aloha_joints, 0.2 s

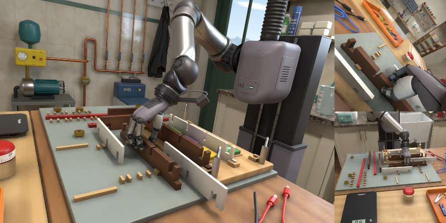R joints 119 -1 43 88 81 44 -84, 556 77 44, 0 0 -100, 100 0 0, 10, tips 13 29 104, 18 49 106, 4 55 105, -10 49 102. Torso joints 756. Base. Camera 802 508 261, -55 -80 -25, -83 54 12
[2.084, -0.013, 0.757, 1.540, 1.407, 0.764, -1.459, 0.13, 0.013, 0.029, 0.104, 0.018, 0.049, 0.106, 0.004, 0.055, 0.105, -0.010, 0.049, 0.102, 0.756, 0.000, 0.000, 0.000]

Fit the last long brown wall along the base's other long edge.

[2.085, -0.013, 0.758, 1.541, 1.407, 0.765, -1.459, 0.00, 0.014, 0.044, 0.100, 0.017, 0.040, 0.102, 0.004, 0.055, 0.105, -0.010, 0.047, 0.100, 0.756, 0.000, 0.000, 0.000]
